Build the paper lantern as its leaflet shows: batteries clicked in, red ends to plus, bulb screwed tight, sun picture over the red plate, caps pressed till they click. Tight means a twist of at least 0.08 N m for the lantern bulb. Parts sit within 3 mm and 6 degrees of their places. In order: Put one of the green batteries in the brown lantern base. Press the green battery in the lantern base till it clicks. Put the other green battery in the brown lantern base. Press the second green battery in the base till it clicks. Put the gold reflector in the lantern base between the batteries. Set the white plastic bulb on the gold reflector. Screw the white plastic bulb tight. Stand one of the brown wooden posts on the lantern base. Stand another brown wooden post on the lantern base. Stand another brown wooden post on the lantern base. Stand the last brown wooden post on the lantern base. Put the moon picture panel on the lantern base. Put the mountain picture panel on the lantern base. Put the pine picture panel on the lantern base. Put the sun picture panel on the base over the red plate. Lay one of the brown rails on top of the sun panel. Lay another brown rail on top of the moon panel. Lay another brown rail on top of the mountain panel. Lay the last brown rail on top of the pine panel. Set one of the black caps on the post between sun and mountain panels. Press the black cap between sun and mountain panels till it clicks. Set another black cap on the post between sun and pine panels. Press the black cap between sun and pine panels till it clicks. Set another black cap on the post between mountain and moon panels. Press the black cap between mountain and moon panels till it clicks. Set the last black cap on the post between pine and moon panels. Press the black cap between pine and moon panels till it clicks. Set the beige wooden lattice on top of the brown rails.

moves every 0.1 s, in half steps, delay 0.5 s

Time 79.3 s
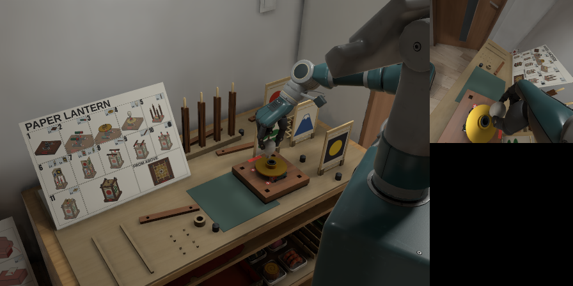C535 R541680508498600499409498459017t515524624i515567626m507545562r490543556l478542551e620610467

hold
R501500496502500499500
R501504496
R503508495502500499500
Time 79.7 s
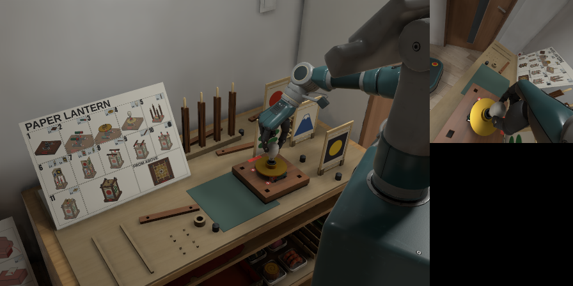C535 R543684509499600498411498454017t515524624i515567626m507545562r490543556l478542551e618613468

R501510497
R501508497
R501508497
R501508496
R499508496
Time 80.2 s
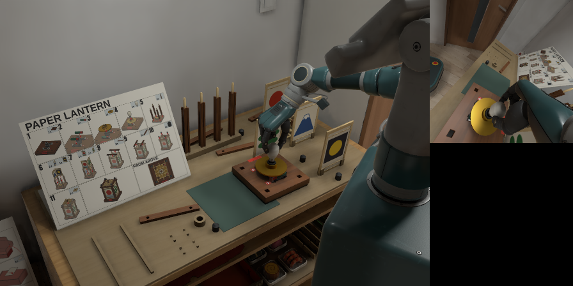C535 R543685509499600499411499454017t515524624i515567626m507545562r490543556l478542551e618613468

R501498497
hold
hold
hold
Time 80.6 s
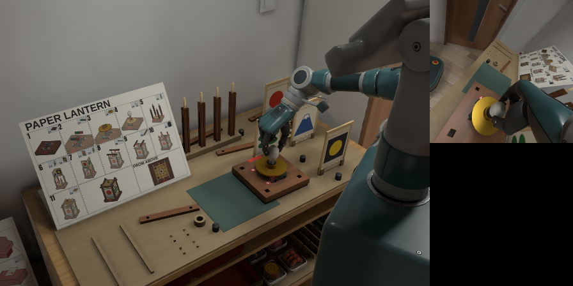C535 R543687509500600499411499454017t515524624i515567626m507545562r490543556l478542551e618614468

hold
hold
R501498497502502499500
R501498497502514499500t503519496i503481494
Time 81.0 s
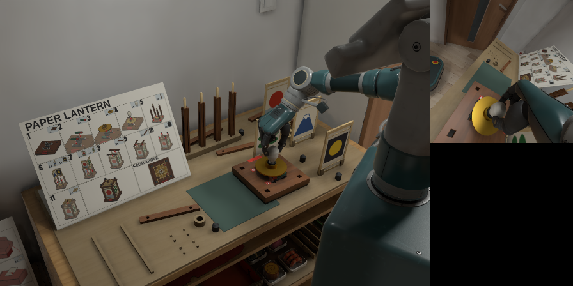C535 R543687509500600499411499454017t515524624i515567626m507545562r490543556l478542551e617614468

R501498497500528500500t503520495i503480493
R501498497501544502500i503479493
R499498498501558502500
R501498497500564500500
R501498497500564500500
R501498497502552499500
R501498497502538499500
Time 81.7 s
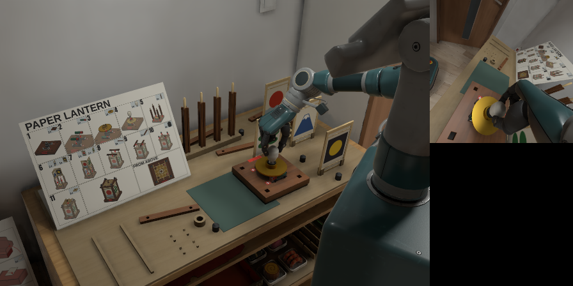C535 R543687509500600500407500464017t516524624i516567626m507545562r490543556l478542551e619612468

R499498498500520500500
hold
R499498498501502502500
hold
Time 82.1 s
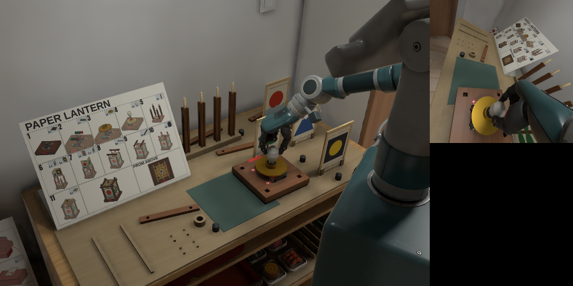C535 R543687509499600501401499512017t516524624i516567626m507545562r490543556l478542551e625600464

hold
Rt501515496i501484495
Rt500505499i500495499
Rt500499500i500501500
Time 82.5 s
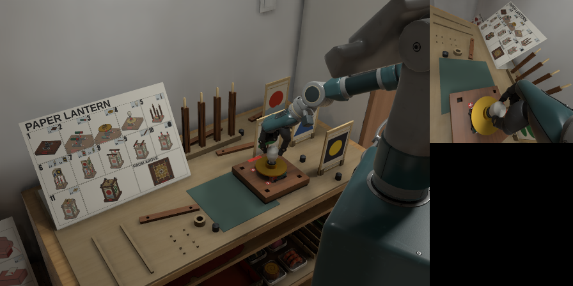C535 R543687509499600501403499525017t517524624i516566626m507545562r490543556l478542551e625598464

Rt500499500i501501500
Rt500499500i501502500
Rt500498500i501502500
Rt499495500i500506500m500499502r500499501l500499501
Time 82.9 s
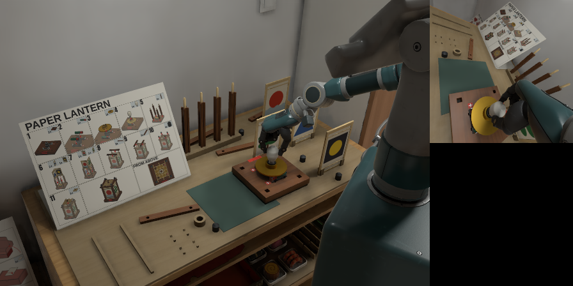C535 R543687509499600501403499525017t517524624i516566625m507545562r490543556l478542551e625598464

Rt499491500i499510500m500499506r500499502l500500503
Rt499494500r500500505l500499503
Rt499497500m500500506r500499504l501498506
Rm500500506r500498506
Rr500499505l500500503
R501498496499496498500r500500504l500500502
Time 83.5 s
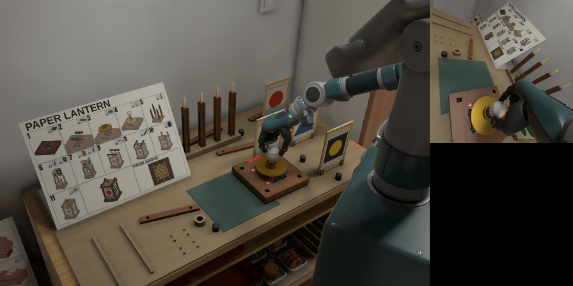C535 R543687510499600501403498525023t517520624i517571626m507545563r490542556l478541551e625598464

R499500496500478494500m500500501r500500502
R497500497499458490500l501500501
R496500495501430483500
R496498493503410478500
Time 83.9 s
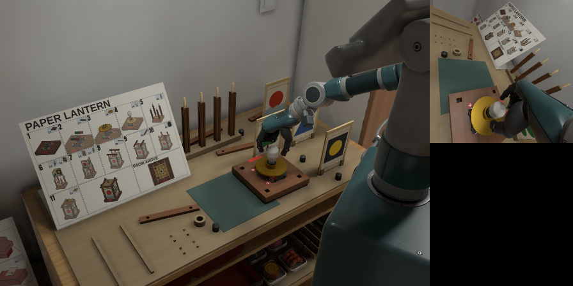C535 R543687510499600501403498525033t515514624i516579626m507544571r490541562l478539557e625598464

R496500493508400474500
R497500492513398475500
R501500489516400480500
R503500491518400484500
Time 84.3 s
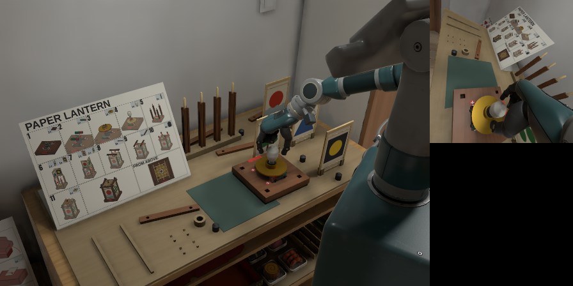C535 R543688509503600501400503509033t515514624i516579626m507544574r490540566l478539559e624602465

R506500492517398488500
R506500494513402494500
R507500496506420498500
R505500496502442499500
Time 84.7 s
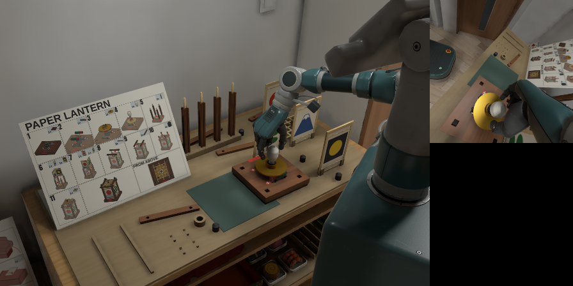C535 R543688509516598513420521443033t515514624i516579626m507544574r490540566l479539559e614618470

R501500497499470498500
R499500498499490498500
hold
hold
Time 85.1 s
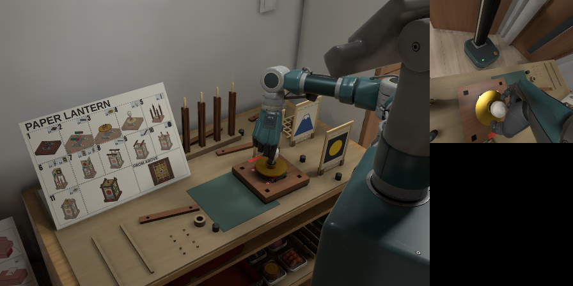C535 R543688508506594534481535408033t515514624i516579626m507544574r490540566l479539559e607624471

Rt500503500i500497500
Rt500505500i500495500
Ri500495500
Rt500504500i500494500
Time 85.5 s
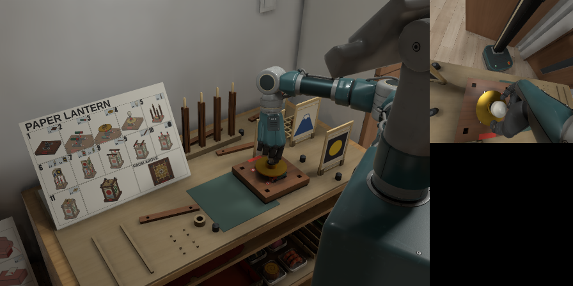C535 R543688508498594534507535406033t515514624i516579626m507544574r490540566l479539559e606625472

Rt500504500i500494500
Rt499504500i499494500
Rt500504500i500499500
R501498497t500504500i500500499
Rt500503499i500493498
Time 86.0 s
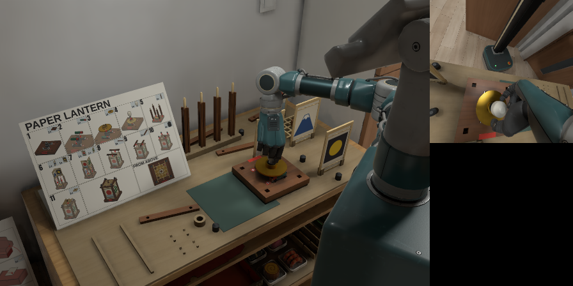C535 R543688508498594534507535406027t515518624i516575626m507544574r490540566l479539559e606625472

Rt500510498i501484497m500500498r500500498l500500499
Rt501517496i503478495m500500497r500500497l500500497
Rt502520495i504477494m500500497r500500497
R499496498502504499500m500500497r500500497l501501498
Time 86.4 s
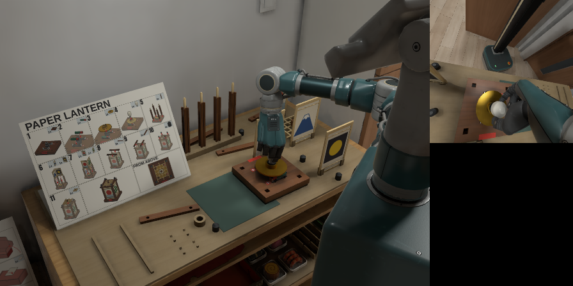C535 R543688508498594534507535406021t515522625i515572626m507544574r490540566l479539559e606625472

R499496498502522499500m500500497r500500497l501501498e501492502
R497498499501546502500m500500497l501501498
R498498501503572501500m500500497r500500497l500500498
R496498501502594499500
R497498503502604499500m500500497r500501497l500500498
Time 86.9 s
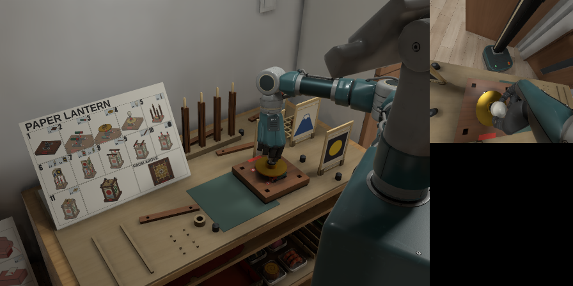C535 R543688508498594534507534406018t515523624i516569626m507544571r490540563l479540557e606625472

R497496503503606501500
R499496504503606501500
R499498504500606500500t504519495m500501498r500501499l500501498
R501498504502606499500
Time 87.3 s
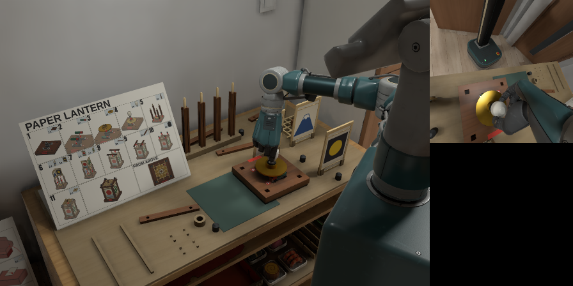C535 R543688508512594533469535412018t514524624i516570626m507544567r490540559l479540554e607624472

R503496503502606499500
R505496503502606499500r499501499
R505498503502606499500
R507498502502606499500
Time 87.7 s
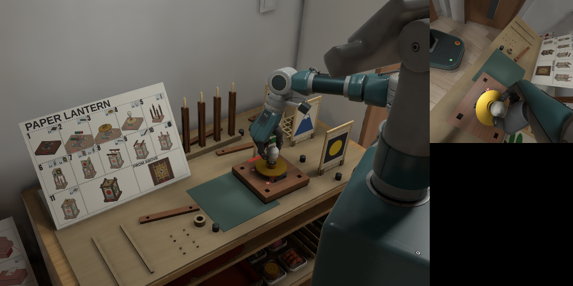C535 R543688509532594515415535460018t514524624i516570626m507544564r490541557l479541552e612620470

R506498500499606498500
R508498499499606498500
R508498497501606497500
R507498496501606497500
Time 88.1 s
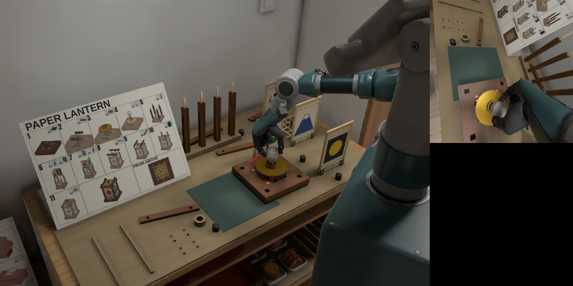C535 R543688510533594489412535532019t516524624i516570626m507545563r490542556l478542551e617615469

R507498496499606498500
R506498494499606498500
R506498494499606498500
R506498492500604500500e477524508
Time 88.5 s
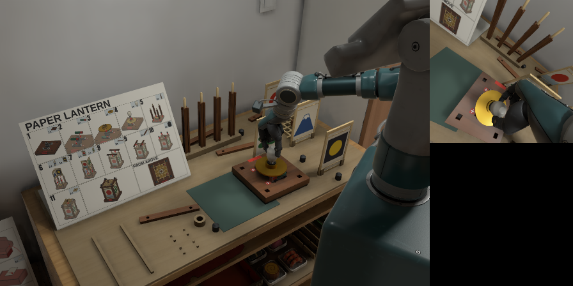C535 R543688510515594469461534585019t516524624i516570626m507545563r490542556l478542551e619612468

R503498491500604500500e473522509
R503498491497606499500
R501498491497602499500
R499498492500584500500
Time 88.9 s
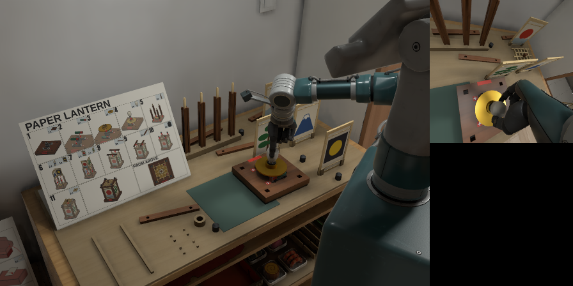C535 R544689509489594468533534588019t516524624i516570626m507545563r490542556l478542551e617616469

R500498494500560500500
R501498496498532501500
hold
hold
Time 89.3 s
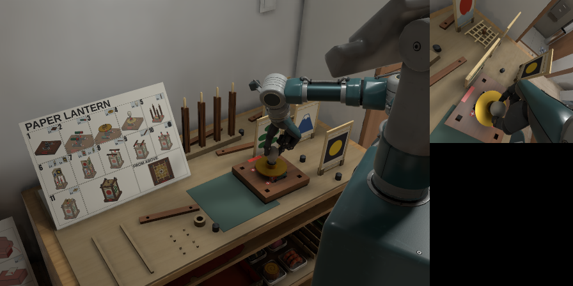C535 R544689509469594486586534539019t516524624i516569626m507545563r490542556l478542551e612621470

Rt502515497i501484496
Rt501505499i500494499
Rt500499500i500501500
Rt500499500i501501500
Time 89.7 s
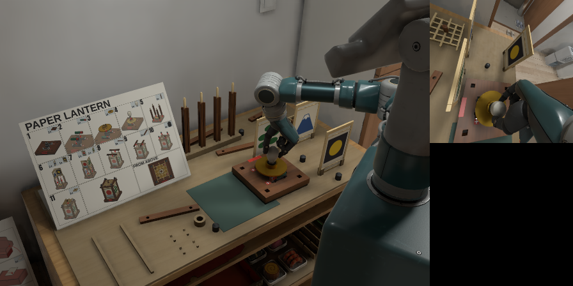C535 R544689509466594498594534505019t516524624i516569626m507545563r490542556l478542551e608624471

Rt500498500i501501500
Rt500498500i500501500
Rt500495500i500505500m500499502r500499501l500499501
Rt500493500i500509499m500499506r500497503
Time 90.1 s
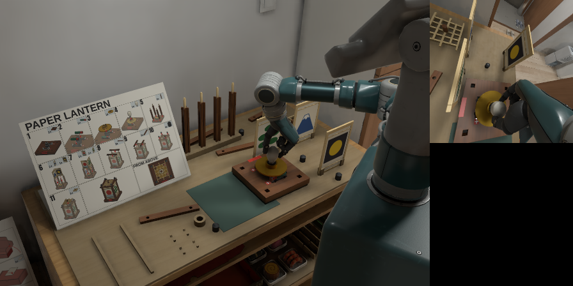C535 R544689509466594498594534505020t516523624i516571626m507545563r490542556l478542551e608624471

Ri499506499m500498507r500499506l500499504
Rt499497500m500499507r500499505
R501498497502496499500m499500505l501499506
R499498498502476499500i500499500m499501504r500500502l501499504
R500498500500452500500r500500502l501499504
R499498503500422500500m500500501r500500502
